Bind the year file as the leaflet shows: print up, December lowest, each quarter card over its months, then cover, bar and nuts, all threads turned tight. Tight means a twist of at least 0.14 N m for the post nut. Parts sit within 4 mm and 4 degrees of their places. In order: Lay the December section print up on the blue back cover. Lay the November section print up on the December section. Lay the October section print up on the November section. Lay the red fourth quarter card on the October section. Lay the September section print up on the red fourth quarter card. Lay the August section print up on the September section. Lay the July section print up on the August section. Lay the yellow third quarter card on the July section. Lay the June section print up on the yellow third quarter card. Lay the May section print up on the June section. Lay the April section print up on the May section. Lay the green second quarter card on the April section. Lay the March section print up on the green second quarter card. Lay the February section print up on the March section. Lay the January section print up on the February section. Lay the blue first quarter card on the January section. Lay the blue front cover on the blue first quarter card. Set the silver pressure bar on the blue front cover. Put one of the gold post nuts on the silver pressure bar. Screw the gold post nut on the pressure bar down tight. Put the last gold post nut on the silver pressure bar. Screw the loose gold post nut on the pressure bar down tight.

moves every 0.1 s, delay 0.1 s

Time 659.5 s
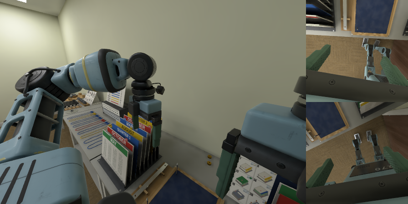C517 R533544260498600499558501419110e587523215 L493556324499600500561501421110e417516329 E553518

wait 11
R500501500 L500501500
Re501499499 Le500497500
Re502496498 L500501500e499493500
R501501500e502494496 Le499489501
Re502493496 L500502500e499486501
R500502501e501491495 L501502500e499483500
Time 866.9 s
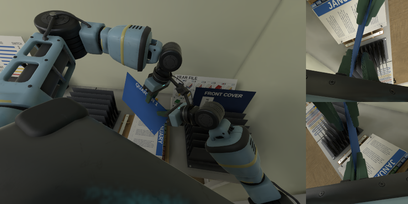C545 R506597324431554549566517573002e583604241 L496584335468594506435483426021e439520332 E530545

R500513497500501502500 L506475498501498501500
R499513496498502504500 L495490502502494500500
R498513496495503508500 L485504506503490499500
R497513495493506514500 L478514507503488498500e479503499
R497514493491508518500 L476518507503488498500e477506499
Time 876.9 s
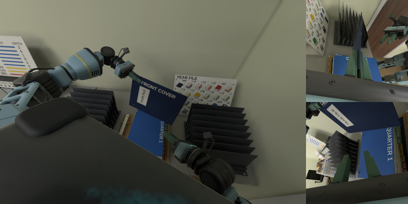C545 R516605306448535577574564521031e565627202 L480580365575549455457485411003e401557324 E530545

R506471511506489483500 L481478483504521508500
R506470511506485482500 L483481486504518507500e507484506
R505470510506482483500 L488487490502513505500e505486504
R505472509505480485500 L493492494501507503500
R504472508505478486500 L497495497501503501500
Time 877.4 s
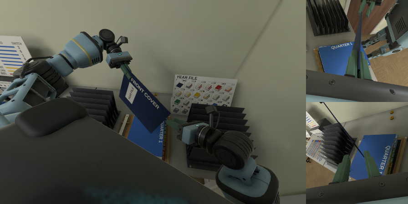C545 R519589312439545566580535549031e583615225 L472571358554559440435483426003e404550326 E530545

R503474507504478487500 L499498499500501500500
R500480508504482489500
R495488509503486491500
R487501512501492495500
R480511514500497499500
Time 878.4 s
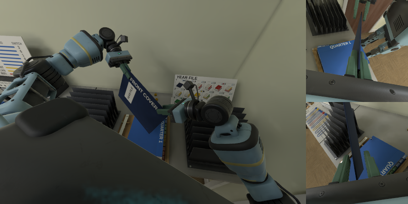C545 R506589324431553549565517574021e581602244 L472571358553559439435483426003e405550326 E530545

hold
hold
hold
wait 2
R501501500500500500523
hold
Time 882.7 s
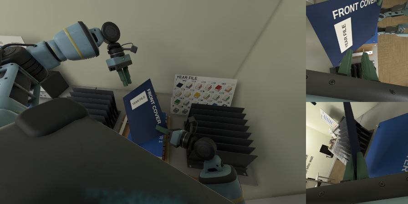C545 R505615316422521558551575541003e567625212 L468583354518595474463482409021e398540322 E530545

R502518491487509522500 L508530476513491521500
R502517491487509522500 L508531477513492521500e517497510
R503518491487509523500 L507535480512493519500e522499512
R503520491488509523500 L506540485510493515500e524505513
R500526491489508520500 L504546489508494513500
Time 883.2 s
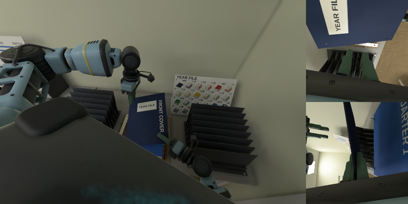C545 R506625311427505569518598513003e556628197 L472602343484599497482494402021e407540328 E530545

R497534492491506516500 L503547493506496510500
R496533494494504512500e487499490 L502539496505497508500
R497527495496503507500e495499495 L501528497503498505500
R498516497498501503500e500500498 L502516498502499503500
Re501500500
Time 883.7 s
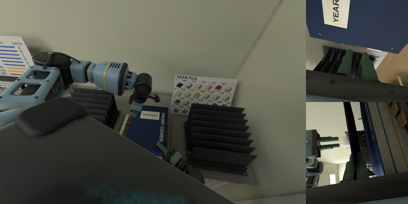C545 R505640308432500574500600500003e550629191 L473620340470595503488500401021e417547332 E530545

L500501500
hold
hold
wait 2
R499500499
R499501497501501500500
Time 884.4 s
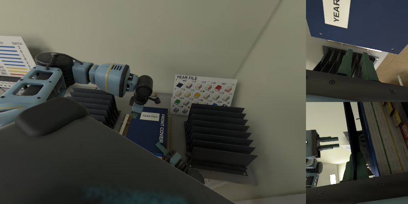C545 R505641308432500573500600500003e551629192 L473621340469595503488500401021e417547332 E530545

R499503497
R500505498
R500507500e501500501
R500507500500500500500e504501501 L500500500500499500500
R500505500500500497500e506501500 L498501499501497499500
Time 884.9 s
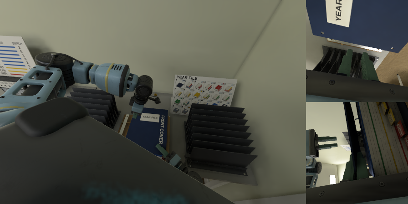C545 R505644307433500574500600500003e551629191 L473621340469595503488500401021e417547332 E530545

R500501500500500495500e507500500 L496503498501494499500
R500499500501500495500 L493505496501490498500
R500500500500500497500 L491507494501486497503
L489509493502483497500
R499499500501500499500 L489508494503482497500
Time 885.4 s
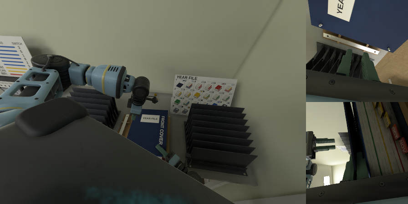C545 R505644307433506574507600499003e553629191 L470623338472596500506502400024e412549330 E530545

L488509494502482497500
R500500500 L488508493502483497500
L489508493502483497500
L489509493502482497503
L489509494502482496500
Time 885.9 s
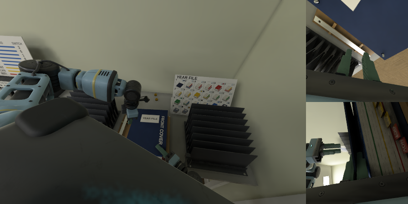C545 R505644307433506574507600499003e553629191 L464628334478598497539506408024e403551326 E530545

L488508494502483496500e484499490
L488508494502483497500
L489508494502482497500
L489509494502482497500
L489509494502482497503
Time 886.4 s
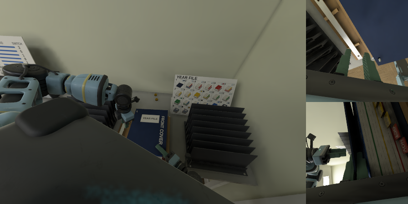C545 R505644307433506574507600499003e553629191 L457633331485599495568506427027e394552320 E530545

L489509494502482496500
L489508494503483496500
L489508494502483497500
L489508495502483497503
L489508495502482497500
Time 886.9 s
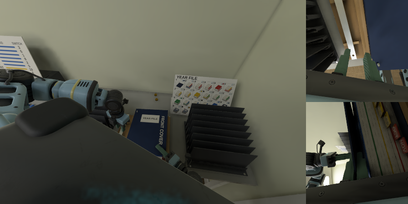C545 R505644307433506574507600499003e553629191 L451637328493600496588505453033e386552313 E530545

L489509494502482497500
L488514494502483497500
L488519495502484497500
L489527497501488497500
L491533498501492498500
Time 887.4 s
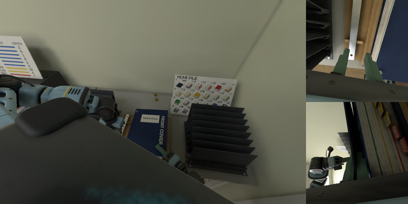C545 R505644307433506574507600499003e553629191 L445645325499600499599501483033e381553308 E530545

L495528499
L497519500
L499509500
L500503500
hold
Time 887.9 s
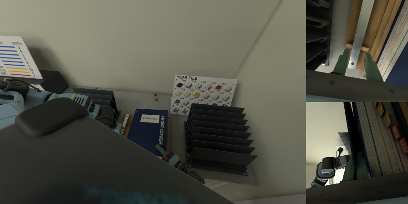C545 R505644307433506574507600499003e553629191 L442656325500600500599500488033e383556309 E530545

hold
R500500500501500500511 L500504504
L501509508e507501507
L501516510
L501520510
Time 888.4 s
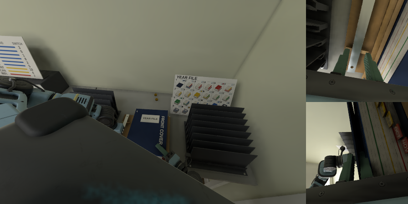C545 R505644308433505574507600500013e553629191 L443660328500600501599500488033e386557312 E530545

L501519506
L501513503
L500507500
hold
hold
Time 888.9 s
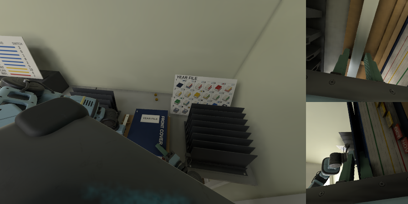C545 R505644307433505574507600500013e553629191 L442666329500600500599500488033e389560314 E530545

hold
L500500501500500500467
hold
hold
hold
R501502496 L501496500
